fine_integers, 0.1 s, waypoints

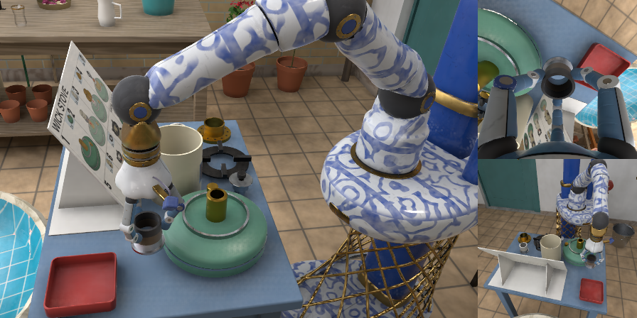R 618 -75 850, -1 0 -100, 89 -45 -1, 46, tips 0 -30 146, 28 16 146, -26 15 145. Base. Camera 849 486 1424, -49 -65 -58, -83 56 7
61778,-7453,85024,-26720,-16394,176,4565,0,-3027,14586,2764,1610,14586,-2615,1515,14546,0,0,0

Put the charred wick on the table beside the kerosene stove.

63265,-5715,78949,-26803,-16297,2,3077,0,-1599,14140,1064,310,13886,-993,581,13909,10,11,-1
